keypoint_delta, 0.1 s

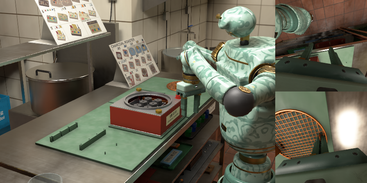R 320 681 2227, 0 100 0, 49 0 87, 3. L 198 527 1305, 0 100 -1, -81 -1 -58, 52. Base. Camera 1567, 0 32 95, 100 1 0

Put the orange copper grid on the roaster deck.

R500494500502501504497501496 B500500500
